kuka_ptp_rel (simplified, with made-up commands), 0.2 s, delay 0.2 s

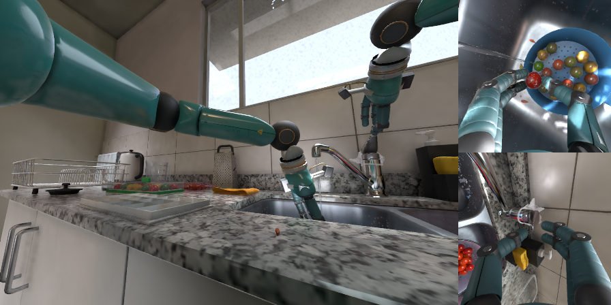R joints 136 59 -81 90 62 -72 68, 718 -111 372, 82 0 -57, 57 -1 82, 21, tips 0 -20 145, 12 19 147, -12 19 147. L joints 123 54 -91 95 -97 59 -87, 627 53 115, 38 -20 -90, -88 -39 -28, 21, tips 0 20 145, 12 -18 146, -12 -20 147. Torso joints 353. Base. Head 29 -9. Camera 165 41 231, 86 48 15, 49 -87 0

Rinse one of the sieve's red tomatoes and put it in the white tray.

R: GRIP(21.8)
L: PTP_REL {A1 2.45, A2 4.89, A3 1.58, A4 5.61, A5 4.38, A6 4.74, A7 0.03}
L: GRIP(6.3)
L: SET_thumb({thumb_x 0.0, thumb_y -1.8, thumb_z 0.1})
L: SET_index({index_x 0.0, index_y 1.5, index_z -0.3})
